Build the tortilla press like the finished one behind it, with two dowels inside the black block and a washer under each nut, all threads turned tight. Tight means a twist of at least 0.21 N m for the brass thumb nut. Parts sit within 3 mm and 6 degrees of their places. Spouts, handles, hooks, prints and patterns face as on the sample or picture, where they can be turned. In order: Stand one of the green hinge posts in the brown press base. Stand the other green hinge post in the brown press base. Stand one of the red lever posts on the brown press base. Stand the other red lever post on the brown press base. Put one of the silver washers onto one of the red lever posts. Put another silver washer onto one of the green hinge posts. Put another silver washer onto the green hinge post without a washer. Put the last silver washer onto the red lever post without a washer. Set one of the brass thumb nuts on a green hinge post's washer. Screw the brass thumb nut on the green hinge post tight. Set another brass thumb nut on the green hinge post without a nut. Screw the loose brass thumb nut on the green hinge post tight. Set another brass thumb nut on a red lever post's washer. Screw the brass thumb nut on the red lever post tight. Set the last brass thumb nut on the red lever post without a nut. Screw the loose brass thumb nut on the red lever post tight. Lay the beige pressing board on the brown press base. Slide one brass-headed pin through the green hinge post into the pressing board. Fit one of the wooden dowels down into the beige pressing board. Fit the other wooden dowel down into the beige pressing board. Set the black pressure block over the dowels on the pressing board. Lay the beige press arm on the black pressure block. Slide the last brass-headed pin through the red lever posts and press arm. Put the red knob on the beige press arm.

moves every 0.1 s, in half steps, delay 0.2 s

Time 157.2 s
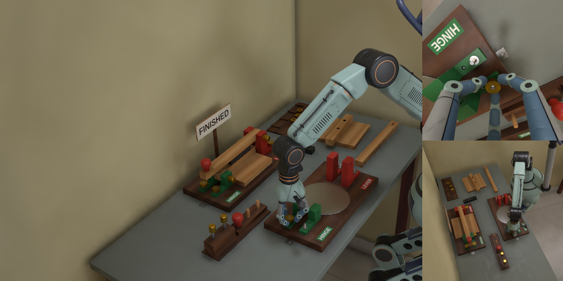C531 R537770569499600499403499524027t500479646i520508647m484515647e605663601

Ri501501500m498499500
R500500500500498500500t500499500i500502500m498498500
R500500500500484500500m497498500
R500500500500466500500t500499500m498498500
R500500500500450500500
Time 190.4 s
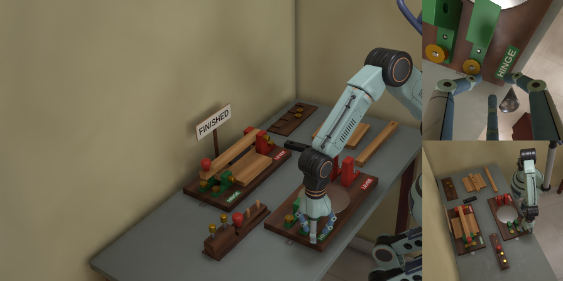C531 R550770550500600500570500428045t500469647i526516647m473515647e609661594

R539500544
R552500526
R550500499t500506499
R531500458
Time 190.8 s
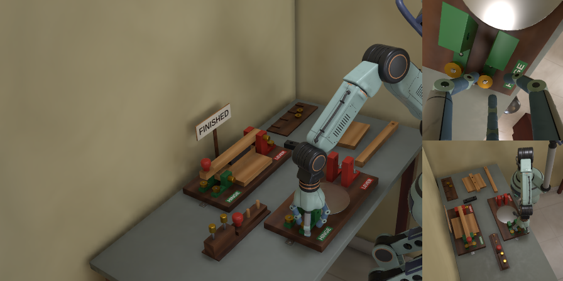C531 R554769559499600499570500428048t500465647i526516647m473515647e613656599

R502500433t500501500
R463502450
R435502487t500499500
R450500523
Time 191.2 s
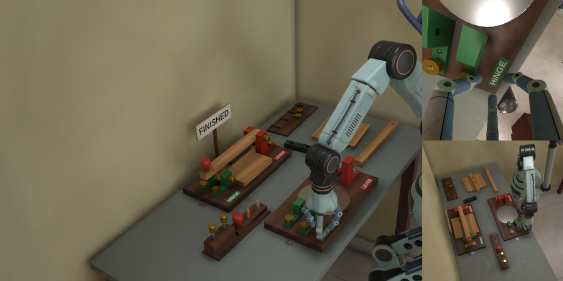C531 R558769550499600500570500428045t500470647i526516647m473515647e612659594

R481500540
R516498546
R535500546
R532502539
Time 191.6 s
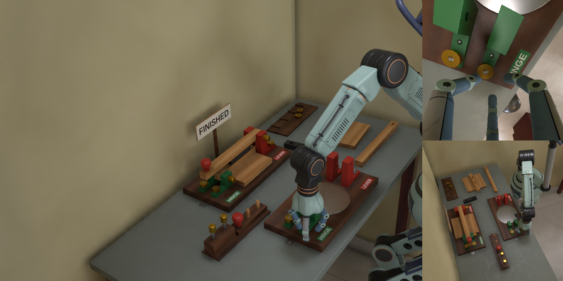C531 R549769554499600499570500428046t500468647i526516647m473515647e610659597

R513500527t500505499
R501500513
R498500503t500501500
hold
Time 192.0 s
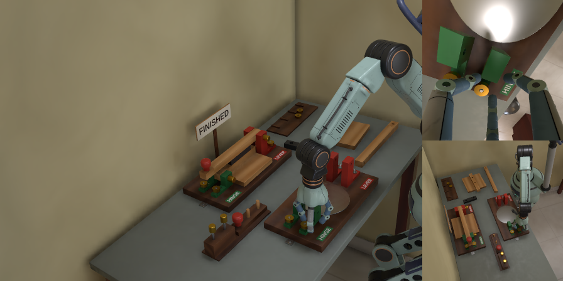C531 R554769562499600499570500428046t500469647i526516647m473515647e613656600

hold
R488502497t500505500i495497500m504498500
R475504491
R475506491500496500500m504498500
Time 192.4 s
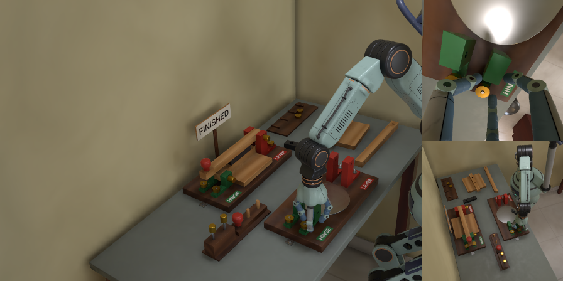C531 R553769562499600500570500428045t500470647i526516647m473515647e612657600

R480504494500494500500t500503499i495497498m505497499
R488500497500494500500t500501500i499499500m501500500
Rm501500500
R500500500
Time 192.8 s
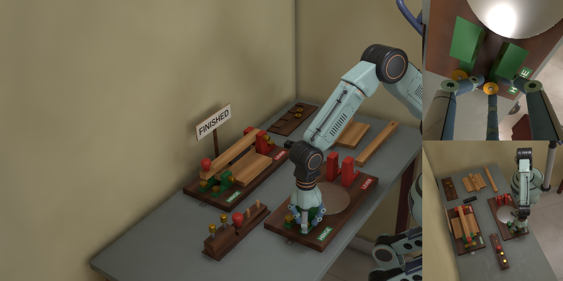C531 R548770560500600500572500430033t500475646i520512646m479512646e609660598

Ri501500500
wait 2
Rt500505500i496498500m504497500
hold
Rt500505500i496498500
Rt500505500i495497500m504498500
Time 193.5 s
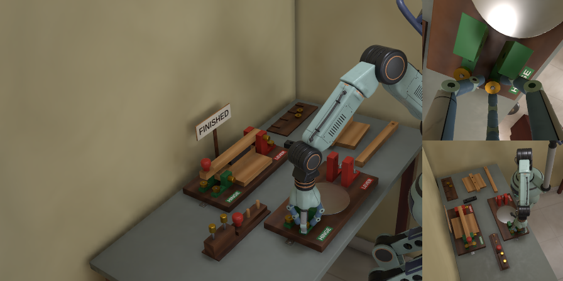C531 R548770560500600500572500431030t500478647i520511647m480512647e609660598

Rt500505500i499500500m504498500
Rt500504498i495497497m505497498
Rt500511494i484491491m515491492
Rt500518490i476486485m523487485
R500500500500506500500t500514493i481489489m518489489
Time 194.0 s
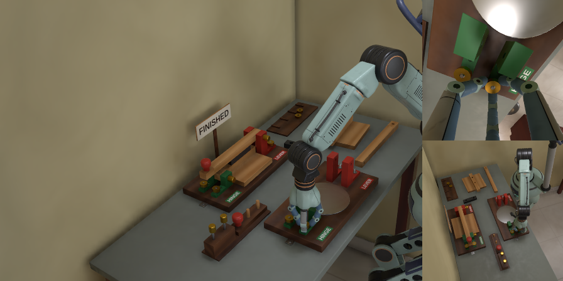C531 R548770560500600500572500431023t500481647i517510647m483510647e609660598

R500498500500514500500
R500498500500518500500i482490490
R500498500500520500500
R500498500500522500500t500516492i479489488m519487488
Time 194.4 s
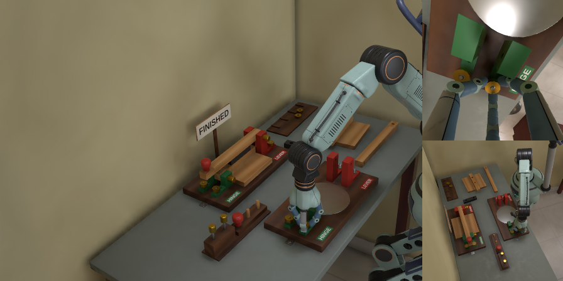C531 R548770560500600500567500426021t500482646i517509646m484510646e609660598

R500498500500520500500t500518491i476488486m520485486
R500498500500520500500t500520489i474487483m522483484
R502498501500522500500i473488483m521482484
R502498501500522500500m520481484
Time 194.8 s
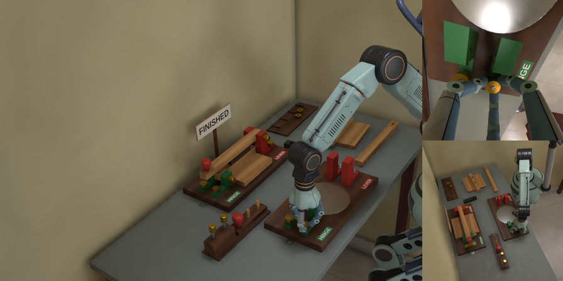C531 R548770560500600500555500417020t500482646i517508646m486512646e609660598

R502498501500520500500i472490483
R502498501500520500500m519480484
R502498501500522500500
R502498501500522500500i472491483m518479484
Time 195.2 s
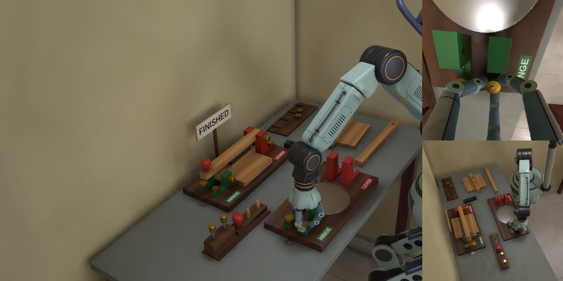C531 R548770560500600500542500409020t500482646i518507646m487512645e609660598

R502498501500522500500
R502498501500516500500m518478484
R502498501500508500500
Ri471492483m517477484
